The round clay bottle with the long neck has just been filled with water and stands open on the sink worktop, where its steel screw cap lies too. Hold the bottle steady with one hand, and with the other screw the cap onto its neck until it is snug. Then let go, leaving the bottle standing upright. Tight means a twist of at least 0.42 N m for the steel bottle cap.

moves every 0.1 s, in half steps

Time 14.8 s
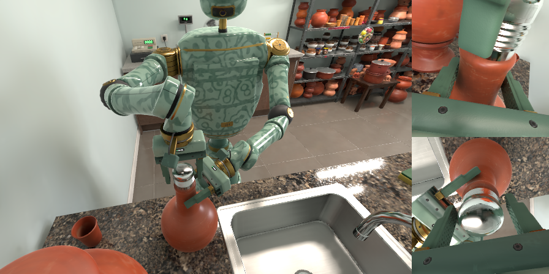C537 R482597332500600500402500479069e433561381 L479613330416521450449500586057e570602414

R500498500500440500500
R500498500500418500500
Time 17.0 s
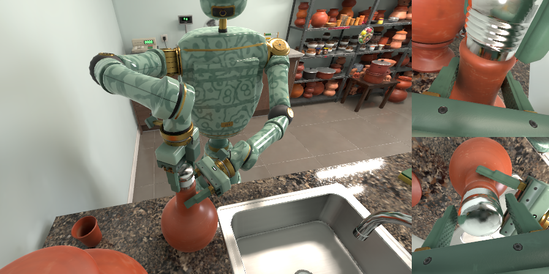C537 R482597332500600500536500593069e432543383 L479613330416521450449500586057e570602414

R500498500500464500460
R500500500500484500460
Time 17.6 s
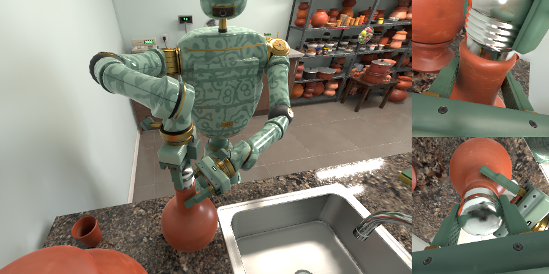C537 R482597332500600500530500595052e432543383 L479613330416521450448500586057e570602414

R500500500500564500500
R500502500500586500500e500514496
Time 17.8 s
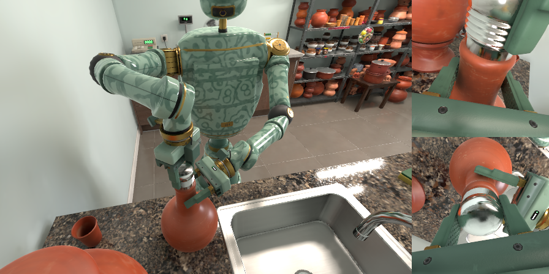C537 R482597332500600500549500587052e431543383 L479613330416521450449500586057e570602414

R500502500500600500500
R500502500500606500500
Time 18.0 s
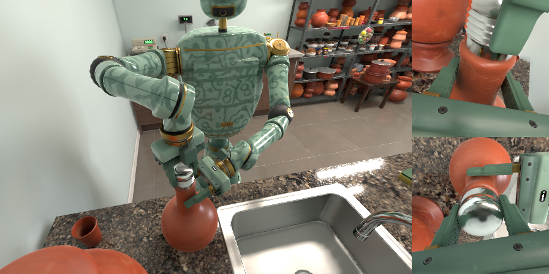C537 R482597332500600500584500555052e431545383 L479613330416521450449500586057e570602414

R502502500500606500500
R502502500500606500500
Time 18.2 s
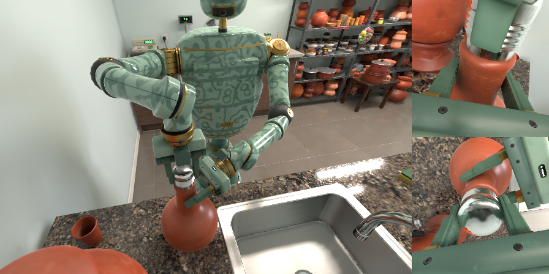C537 R482597332500600500596501527052e431546382 L479613330416521450449500586057e570602414

R502502500500606498500
R500502500500608498500
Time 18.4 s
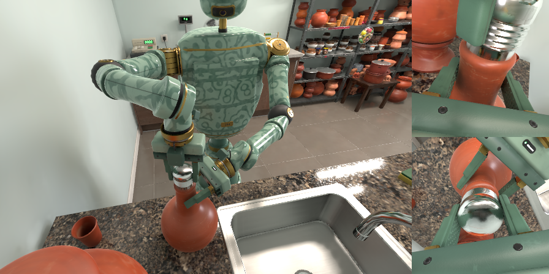C537 R482597332499600500597501477052e431547382 L479613330416521450449500586057e570602414

R502502500500608498500
R502502500500606498500
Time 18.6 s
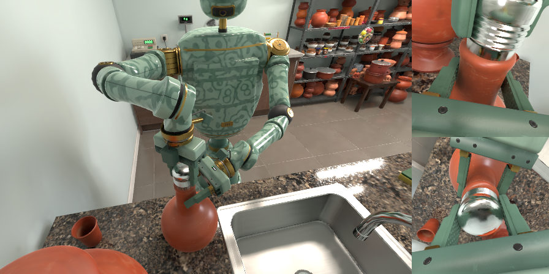C537 R482597332499600500586501448052e431549382 L479613330416521450449500586057e570602414

R502502498500606498500e502524496
R502502498500606498500
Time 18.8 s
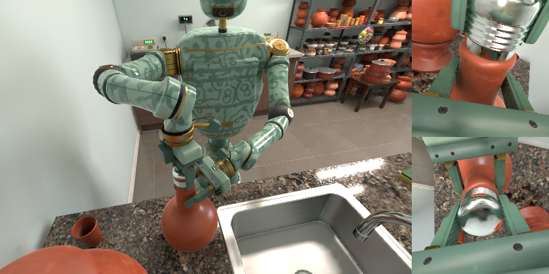C537 R482597332499600500558501419052e432551382 L479613330416521450449500586057e570602414

R502502500498608498500
R502502500498606498500
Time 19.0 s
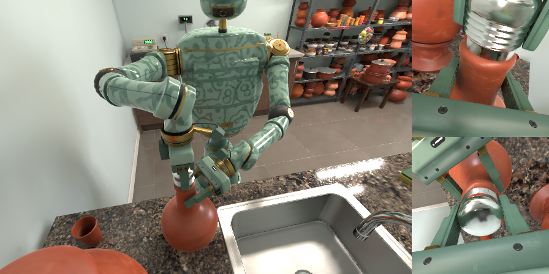C537 R482597332499600501511501401052e432553381 L479613330416521450449500586057e571602414

R500502498498606498500
R502502498498606498500
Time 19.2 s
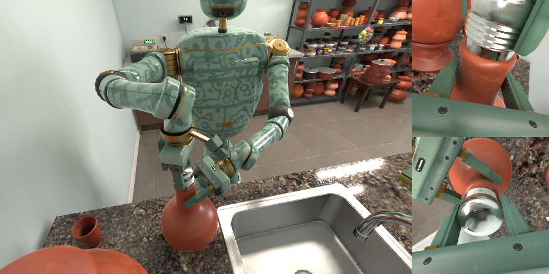C537 R482597332500600501470500405052e432555381 L479613330416521450449500586057e571602414

R502502498498602498500
R500502498498586500500
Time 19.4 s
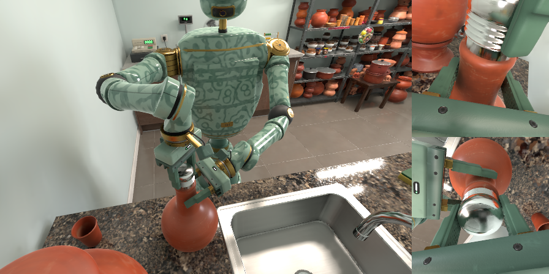C537 R482597332500600500439500421052e432556381 L479613331415521451450500587057e571602414

R500502498500566500500
R500502498500538500500
